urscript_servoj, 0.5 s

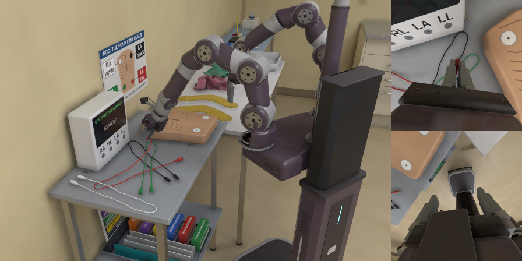R joints -38 14 7 107 0 52 38, 349 34 198, 0 0 -100, 0 -100 0, 94. L joints 32 10 49 88 -120 -2 -80, 468 437 77, 46 26 -85, 24 -96 -16, 11. Torso joints 697. Base. Camera -763 977 805, 74 -48 -47, -54 -84 -1
servoj([-0.6571, 0.2475, 0.1155, 1.8649, -0.0006, 0.9156, 0.6575]) # right
rq_move(0) # right
servoj([0.5577, 0.1829, 0.8531, 1.5368, -2.0931, -0.0293, -1.3996]) # left
rq_move(225) # left
set_torso([0.697])
set_base([0.000, 0.000, 0.0000])

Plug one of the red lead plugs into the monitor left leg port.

servoj([-0.6569, 0.2486, 0.1156, 1.8640, -0.0003, 0.9147, 0.6571]) # right
servoj([0.4998, -0.0091, 1.5428, 0.8678, -1.8944, 0.1269, -1.1358]) # left
rq_move(255) # left
set_base([0.000, 0.000, 0.0002])
